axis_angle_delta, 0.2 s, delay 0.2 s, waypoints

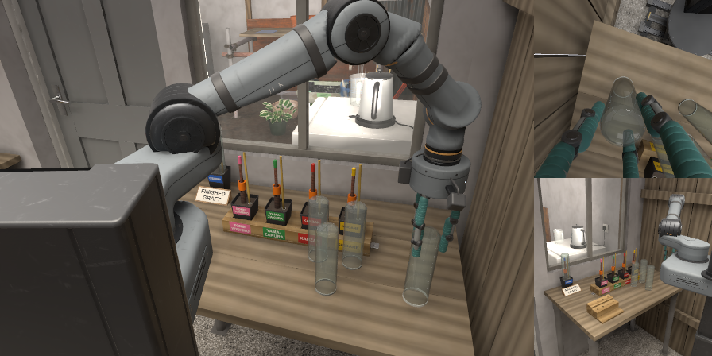R 311 -501 199, 0 0 -100, -70 71 0, 53. Base. Camera -339 -234 723, 87 8 -48, 6 -100 -5

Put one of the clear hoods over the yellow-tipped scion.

position: 0.0 0.0 4.6; rotation: 0.30 0.95 -0.05 0.8; gripper: 5.1
base: 0.0 0.0 0.0
